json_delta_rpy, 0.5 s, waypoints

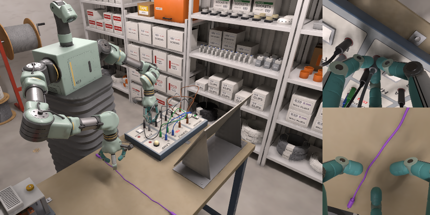R 414 -199 50, 0 0 -100, -30 -95 0, 43, tips 0 -30 133, 26 15 132, -26 15 132. L 389 180 62, 16 -19 -97, -69 68 -25, 7, tips 0 8 145, 11 -7 145, -10 -8 145. Base. Camera 1012 -833 841, -41 76 -50, 88 47 -1

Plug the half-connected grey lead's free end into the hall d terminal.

{"right": {"position": {"x": 0.8, "y": -0.1, "z": -5.4}, "rotation": {"roll": 0.0, "pitch": 0.1, "yaw": -0.2}, "grip": 0.29, "thumb": {"thumb_x": 0.0, "thumb_y": 3.0, "thumb_z": 0.0}, "index": {"index_x": -1.5, "index_y": -0.9, "index_z": 0.0}, "middle": {"middle_x": 1.4, "middle_y": -0.9, "middle_z": 0.1}}, "left": {"position": {"x": -2.1, "y": 1.0, "z": -11.2}, "rotation": {"roll": 0.2, "pitch": 0.6, "yaw": 0.1}, "grip": 0.04, "thumb": {"thumb_x": 0.0, "thumb_y": -14.1, "thumb_z": -8.5}, "index": {"index_x": -20.4, "index_y": 12.3, "index_z": -14.2}, "middle": {"middle_x": 19.8, "middle_y": 13.2, "middle_z": -13.5}}, "base": {"forward": 0.1, "left": 0.0, "turn_left": 0.0}}
